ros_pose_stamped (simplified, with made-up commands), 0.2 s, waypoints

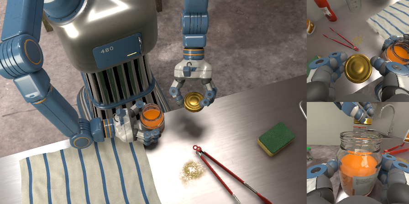R 505 -7 46, 17 98 -7, 98 -17 0, 68, tips 0 -44 116, 15 46 117, -15 46 117. L 538 116 146, 68 -31 -66, -53 -83 -15, 50, tips 0 37 116, 15 -30 116, -17 -41 118. Camera 1032 -158 1126, -47 15 -87, 38 92 -5
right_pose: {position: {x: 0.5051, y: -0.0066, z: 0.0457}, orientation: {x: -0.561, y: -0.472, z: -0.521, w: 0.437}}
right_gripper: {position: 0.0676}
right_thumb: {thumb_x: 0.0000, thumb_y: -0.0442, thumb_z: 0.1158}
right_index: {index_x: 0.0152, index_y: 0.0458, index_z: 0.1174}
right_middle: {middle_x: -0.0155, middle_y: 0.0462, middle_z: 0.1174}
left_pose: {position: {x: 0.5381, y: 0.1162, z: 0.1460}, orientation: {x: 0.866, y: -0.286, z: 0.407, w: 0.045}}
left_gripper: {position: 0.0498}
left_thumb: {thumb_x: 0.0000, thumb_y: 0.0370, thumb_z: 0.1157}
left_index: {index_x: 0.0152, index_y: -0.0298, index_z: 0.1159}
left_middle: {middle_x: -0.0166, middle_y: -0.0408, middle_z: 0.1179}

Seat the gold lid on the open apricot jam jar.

right_pose: {position: {x: 0.5053, y: -0.0067, z: 0.0450}, orientation: {x: -0.563, y: -0.467, z: -0.523, w: 0.437}}
right_gripper: {position: 0.0526}
right_thumb: {thumb_x: 0.0000, thumb_y: -0.0342, thumb_z: 0.1138}
right_index: {index_x: 0.0152, index_y: 0.0368, index_z: 0.1164}
right_middle: {middle_x: -0.0155, middle_y: 0.0372, middle_z: 0.1164}
left_pose: {position: {x: 0.5067, y: 0.0723, z: 0.1567}, orientation: {x: 0.882, y: -0.234, z: 0.408, w: 0.018}}
left_gripper: {position: 0.0350}
left_thumb: {thumb_x: 0.0000, thumb_y: 0.0296, thumb_z: 0.1142}
left_index: {index_x: 0.0152, index_y: -0.0297, index_z: 0.1159}
left_middle: {middle_x: -0.0143, middle_y: -0.0275, middle_z: 0.1155}
